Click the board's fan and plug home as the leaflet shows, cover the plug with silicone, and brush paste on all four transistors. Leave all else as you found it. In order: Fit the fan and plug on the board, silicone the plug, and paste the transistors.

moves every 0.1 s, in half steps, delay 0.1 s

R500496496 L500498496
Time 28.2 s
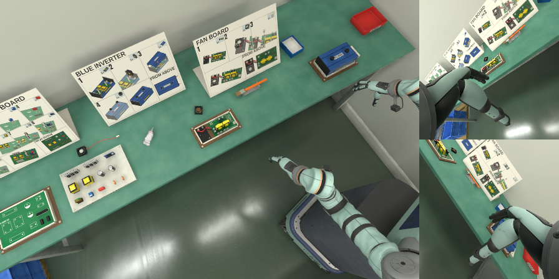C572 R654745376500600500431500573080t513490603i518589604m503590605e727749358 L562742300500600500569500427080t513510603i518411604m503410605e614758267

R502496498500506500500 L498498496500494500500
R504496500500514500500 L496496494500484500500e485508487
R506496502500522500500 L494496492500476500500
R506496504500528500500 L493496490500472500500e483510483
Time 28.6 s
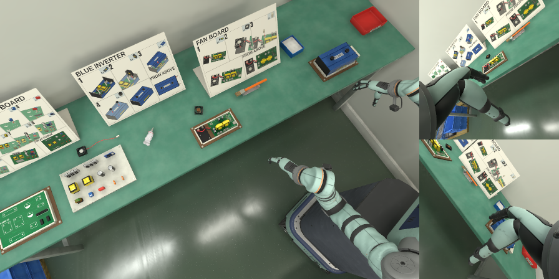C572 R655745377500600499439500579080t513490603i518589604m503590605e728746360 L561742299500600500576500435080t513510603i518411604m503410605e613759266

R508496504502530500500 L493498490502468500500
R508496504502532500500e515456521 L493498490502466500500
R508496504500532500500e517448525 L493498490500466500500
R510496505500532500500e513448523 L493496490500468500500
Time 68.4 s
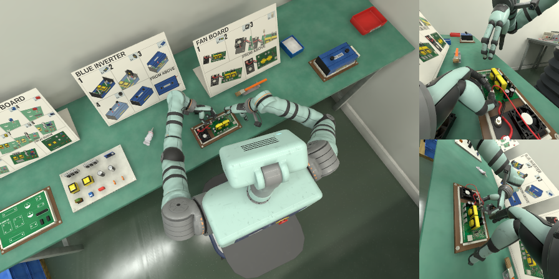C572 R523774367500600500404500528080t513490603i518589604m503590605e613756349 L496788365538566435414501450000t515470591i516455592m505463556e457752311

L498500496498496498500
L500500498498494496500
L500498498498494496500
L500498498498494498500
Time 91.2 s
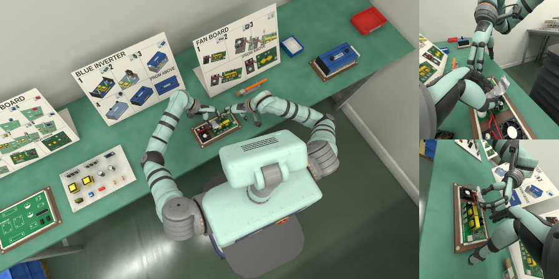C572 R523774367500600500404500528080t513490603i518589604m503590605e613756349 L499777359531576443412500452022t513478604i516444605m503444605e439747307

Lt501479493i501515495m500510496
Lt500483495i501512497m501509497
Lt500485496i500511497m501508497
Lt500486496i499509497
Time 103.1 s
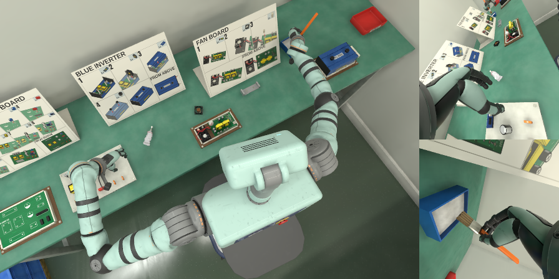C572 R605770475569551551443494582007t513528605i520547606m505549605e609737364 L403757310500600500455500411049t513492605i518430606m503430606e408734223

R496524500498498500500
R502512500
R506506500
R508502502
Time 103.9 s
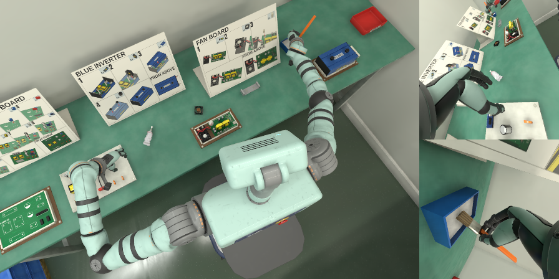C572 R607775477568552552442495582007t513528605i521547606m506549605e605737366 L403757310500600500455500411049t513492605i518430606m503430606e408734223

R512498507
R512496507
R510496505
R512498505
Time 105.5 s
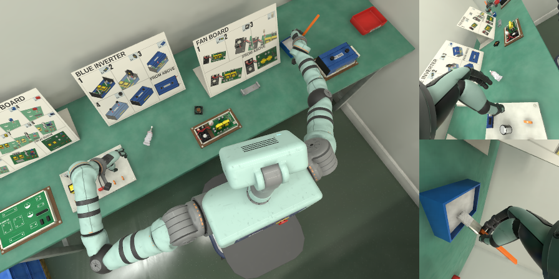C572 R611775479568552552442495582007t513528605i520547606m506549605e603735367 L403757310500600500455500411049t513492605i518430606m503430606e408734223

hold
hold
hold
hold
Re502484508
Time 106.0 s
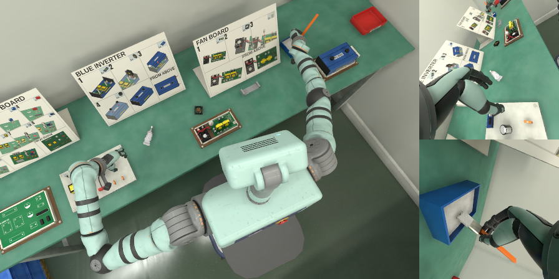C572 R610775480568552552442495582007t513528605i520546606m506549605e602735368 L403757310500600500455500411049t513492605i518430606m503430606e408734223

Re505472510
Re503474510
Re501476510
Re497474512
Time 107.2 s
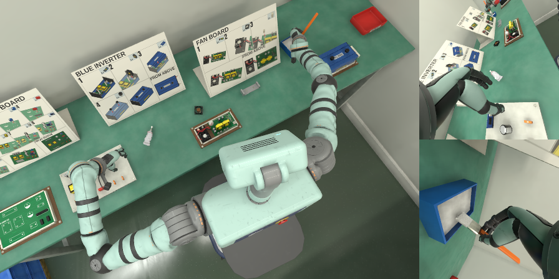C572 R610771480568552551443495582007t513528605i520546606m506548605e604717372 L403758310500600500455500411049t513492605i518430606m503430606e408734223

R516448463500510500500
R522454439498516502500e563442478
R525458417498522504500e568440468
R511468408498528506500
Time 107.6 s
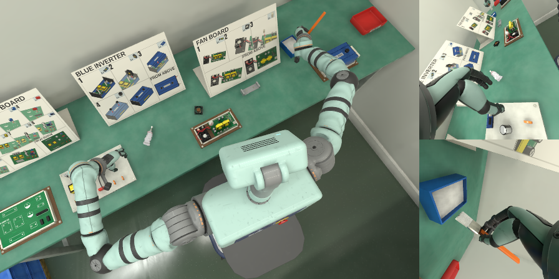C572 R614761467573553543452494588007t513528605i520546606m506548605e619704367 L403758310500600500455500411049t513492605i518430606m503430606e408734222

R491478411500534508500
R475488418498538508500
R464492424498538508500
R458494427498538508500
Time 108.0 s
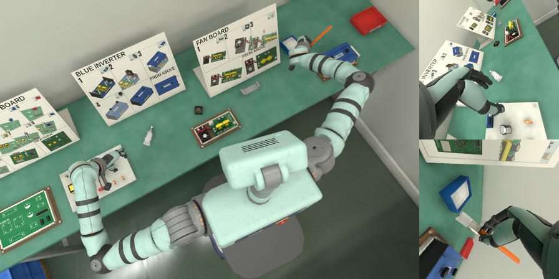C572 R610759448578558523477493597007t513528605i520546606m506548605e623700364 L403757310500600500455500411049t513492605i518430606m503430606e408734223

R458496427498538508500t503517495m499495498
R460496428498538508500e479498513
R460496428498538508500e473498516
R458496427498538508500e467502520
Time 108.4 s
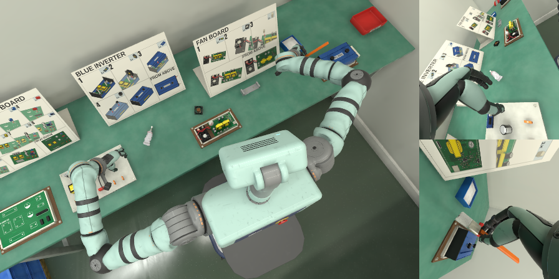C572 R601759432577564501504493600007t512528605i520546606m505548605e620700366 L403757310500600500455500411049t513492605i518430606m503430606e408734223

R456498429500538508500e465500520
R452502431500538506500e455492523
R450502433500538506500e448488525
R446504435500538504500e436482526
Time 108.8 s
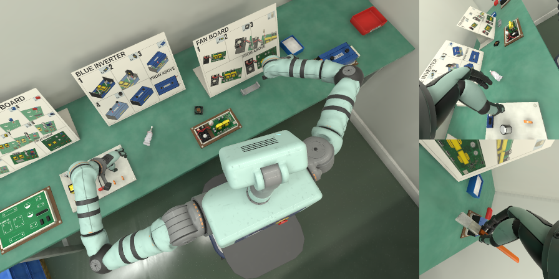C572 R591759416571568481532494595007t512528605i520546606m505548605e612698370 L403757310500600500455500411049t513492605i518430606m503430606e408734223

R442510437500538504500e426472526
R438510436500540504500e406458525
R438510436500540504500e401454518
R438508436502538504500e401456510
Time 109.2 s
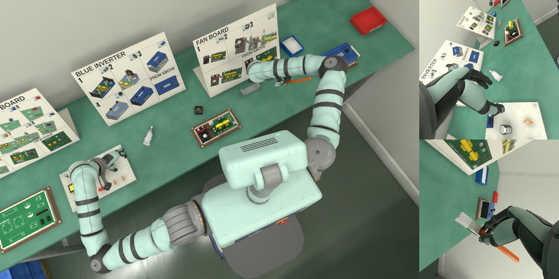C572 R577762402561570462557494582007t512528605i520546606m505548605e594690375 L403757310500600500455500411049t513492605i518430606m503430606e408734223

R440510436502538504500
R441512439502540504500
R439512438502540504500e422488498
R440512436502538504500e426488494
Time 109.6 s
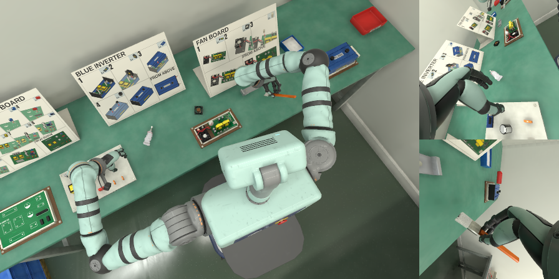C572 R566765389548572450576494565007t512528605i520546606m505548605e581685376 L403758310500600500455500411049t513492605i518430606m503430606e408734223

R440512436502536504500
R447510445502534504500
R458508456502526504500
R476504473500516502500
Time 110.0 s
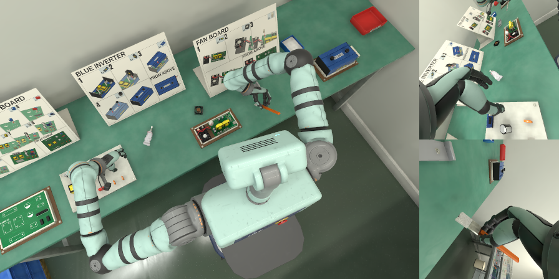C572 R553768376533574441590495544007t512528605i520546606m505548605e568683374 L403758309500600500455500411049t513492605i518430606m503430606e408734222

Rm500496499
hold
hold
hold
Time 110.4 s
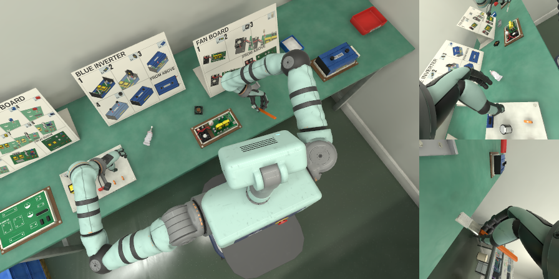C572 R551768374530574439592495539007t512528605i520546606m505549606e565684374 L403757310500600500455500411049t513492605i518430606m503430606e408734222

hold
R502500498
R504500500
hold
hold
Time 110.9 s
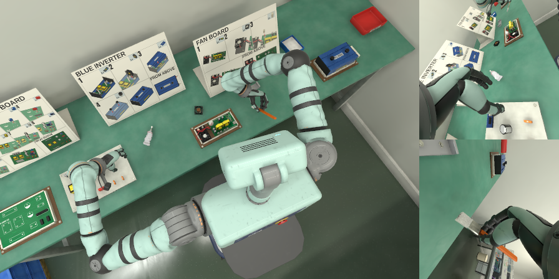C572 R551769374530573439592495540007t512528605i520546606m505549606e565684374 L403758310500600500455500411049t513492605i518430606m503430606e408734222

R502498498
hold
B498505500
B494515501
B488527501
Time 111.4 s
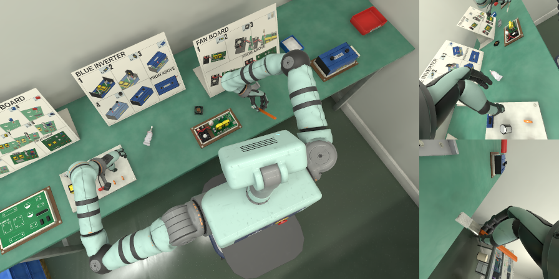C572 R550769374530573439592496540007t512528605i520546606m505549606e563684372 L402757309500600500455500411049t513492605i518430606m503430606e406734220

B483538502
B480547503
B478553503
B477555503
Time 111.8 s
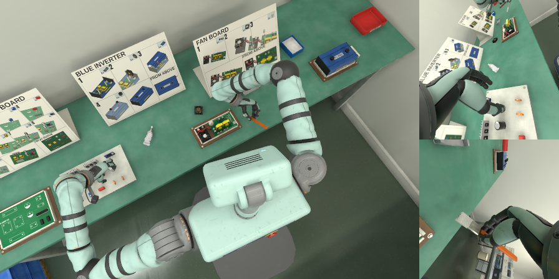C572 R538769361530574439592496540007t512528605i520546606m505549606e552684361 L391757296500600500456500410049t513492605i518430606m503430606e396734208

B478552502
B480547502
B483538502
B488527502
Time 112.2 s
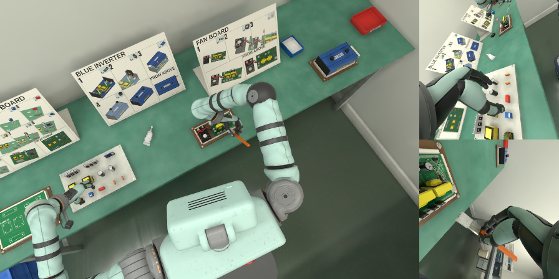C572 R520768343531574440591495541007t512528605i520546606m505549606e535684343 L373758276501600501456501410049t513492605i518430606m503430606e380734190

B494514501
hold
hold
hold
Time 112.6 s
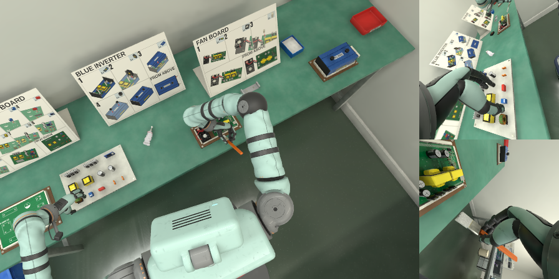C572 R514768337531574440591495541007t512528605i520546606m505549606e530684337 L367758270501600501457501410049t513492605i518430606m503430606e374734183

hold
hold
hold
hold
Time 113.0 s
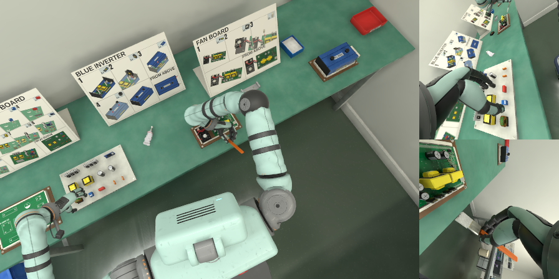C572 R515769337531574440591495541007t512528605i520546606m505549606e529684337 L368758270500600500457501410049t513492605i518430606m503430606e375734183

hold
hold
R502500500
R498514504502502500500
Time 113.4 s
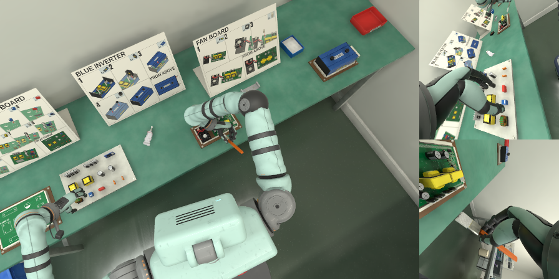C572 R515769337531573440591495541007t512528605i520546606m505549606e529684337 L368757270500600500457500410049t513492605i518430606m503430606e374734183

R495528510504504500500
R495534514504506500500
R497530514504506500500
R500518508
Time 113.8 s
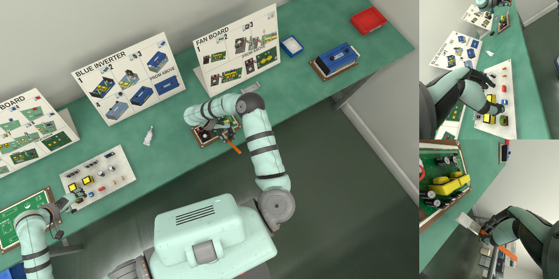C572 R513774339529574440592494538007t512528605i520546606m505549606e527689338 L368758270500600500457501410049t513492605i518430606m503430606e375734183

R502504500
hold
R502496498502500502500
hold
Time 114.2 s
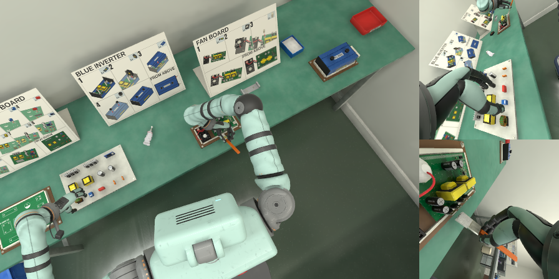C572 R513777341529575440593494537007t512528605i520546606m505549606e526691338 L368757270500600500457500410049t513492605i518430606m503430606e375734183

hold
R498502506
R491504512498502502500
R491500512
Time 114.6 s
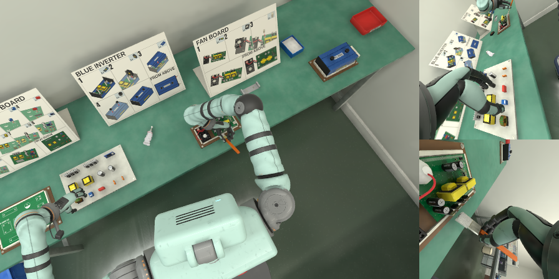C572 R513777341528576441593494537007t512528605i520546606m505549606e526691338 L368757270500600500457500410049t513492605i518430606m503430606e375734183

R497496512
R506494508
R510496507
R504496500
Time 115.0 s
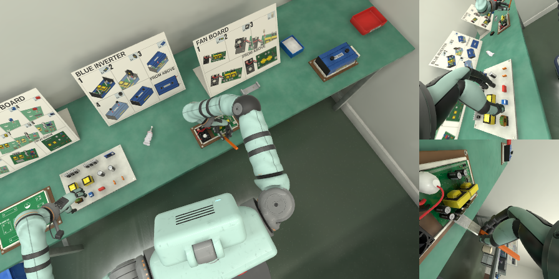C572 R512777344527575440593495536007t512528605i520546606m505549606e526693338 L368758270500600500457500410049t513492605i518430606m503430606e375734183

R496496496
R490498493
R490498493
R500498498
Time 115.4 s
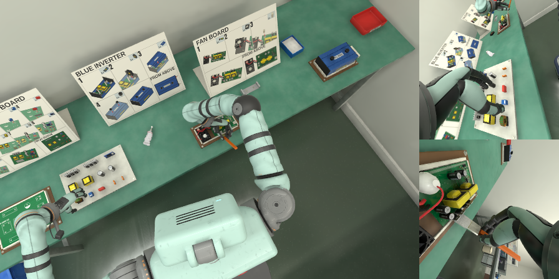C572 R511777343527575440593495536007t512528605i520546606m505549606e525692338 L368757270500600500457500410049t513492605i518430606m503430606e375734183

R510496503
R514496505
R514498505
R504498500
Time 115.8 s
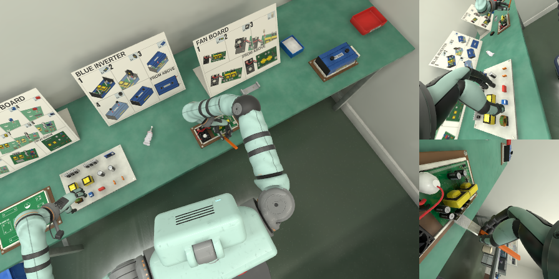C572 R512777344527575440593495536007t512528605i520546606m505549606e526692338 L368757270500600500457500410049t513492605i518430606m503430606e375734183

R494498496
R490498493
R492496494t505518494m500495498
R500496498
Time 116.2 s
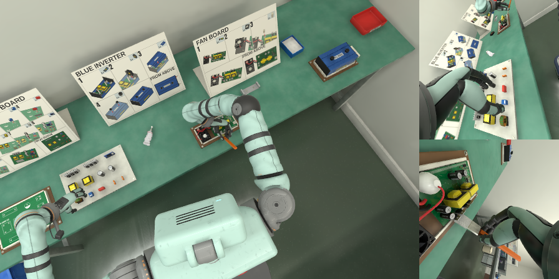C572 R510777343527575440593495536007t512528605i520546606m505549606e524692337 L368758270500600500457500410049t513492605i518430606m503430606e375734183

R510498503
R514498505
R514498505
R504498500
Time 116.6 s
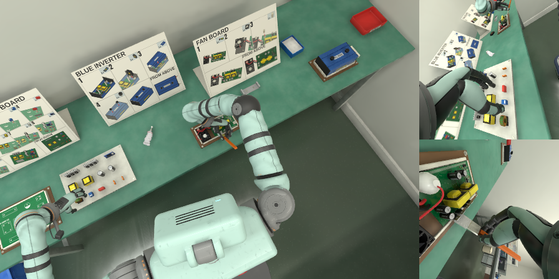C572 R511777344527575440593495536007t512528605i520546606m505548606e525692338 L368758270500600500457500410049t513492605i518430606m503430606e375734183

R494496496e498506500
R490496493
R492498494
R500498498
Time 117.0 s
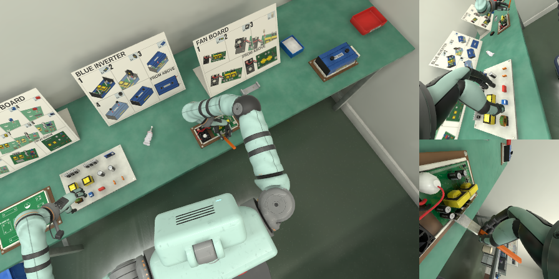C572 R510777343527575440593495536007t513528605i520546606m505548605e525693338 L368757270500600500457500410049t513492605i518430606m503430606e375734183

R510498503
R516498505
R514498505
R504498500
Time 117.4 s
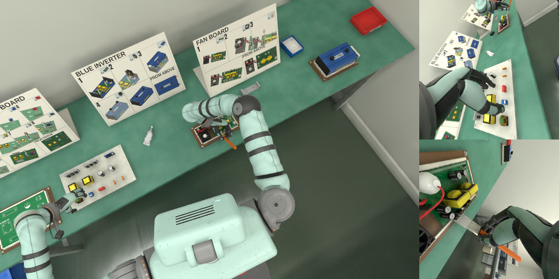C572 R512777344527575440593495536007t513528605i520546606m505548606e526693338 L368758270500600500457500410049t513492605i518430606m503430606e375734183

R494496496
R490496493
R492498494
R500498498
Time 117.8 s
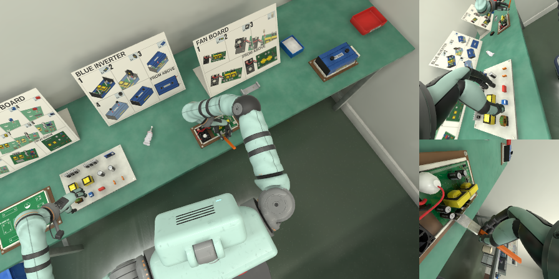C572 R510777343527575440593495536007t513528605i520546606m505548605e524693338 L368758270500600500457500410049t513492605i518430606m503430606e375734183

R510498505
R516498507
R514496505
R504496500
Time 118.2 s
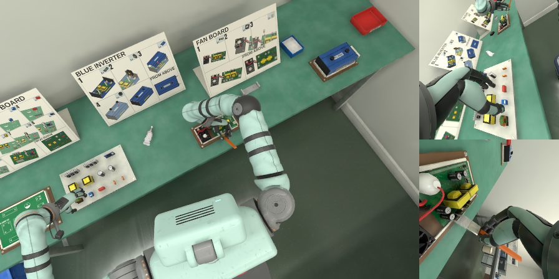C572 R512777344527575440593495536007t513528605i520546606m505548606e526693338 L368757270500600500457500410049t513492605i518430606m503430606e375734183

R494498496
R490498491
R490496493
R500496498
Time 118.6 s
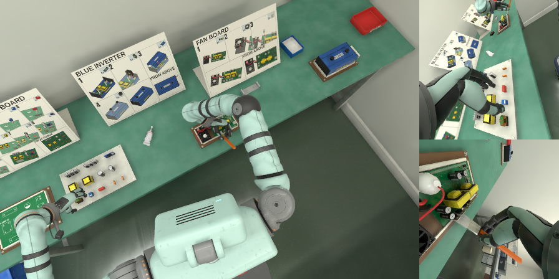C572 R510777343527575440593495536007t513528605i520546606m505548605e525693338 L368758270500600500457500410049t513492605i518430606m503430606e375734183

R510498503t503517494i497488495m500496498
R516498505
R514498505
R504498500
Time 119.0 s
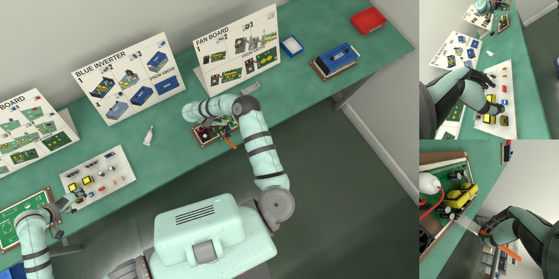C572 R511777344527575440593495536007t512528605i519546606m506548605e525692338 L368758270500600500457500410049t513492605i518430606m503430606e375734183

R496498496
R496496496
hold
hold
